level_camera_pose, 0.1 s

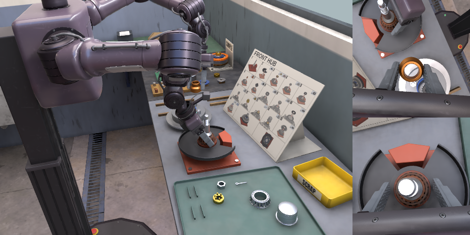R 66 627 931, 51 86 9, 18 0 -98, 76. L 40 496 1080, -11 94 -32, -94 0 34, 42. Base. Camera 705, -4 50 86, 100 7 0
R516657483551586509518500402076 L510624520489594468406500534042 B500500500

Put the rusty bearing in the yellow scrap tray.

R517657483551586510518500402049 L510624520489594468406500534034
